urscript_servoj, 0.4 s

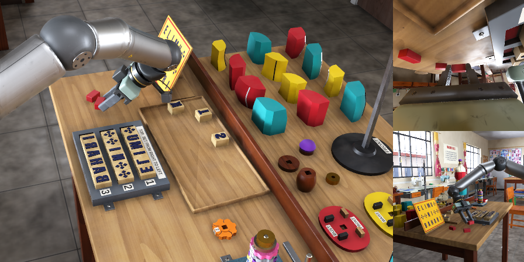R joints -13 61 24 68 16 79 51, 489 361 820, -62 33 -71, -46 -89 0, 35. Torso joints 448. Base. Camera 277 -789 1643, 30 73 -62, 94 -34 5
servoj([-0.2316, 1.0620, 0.4191, 1.1931, 0.2797, 1.3850, 0.8958])
rq_move(174)
set_torso([0.448])
set_base([0.000, 0.000, 0.0000])

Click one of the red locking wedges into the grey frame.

servoj([-0.3185, 0.9242, 0.3140, 1.2163, 0.2137, 1.4259, 1.1356])
rq_move(198)
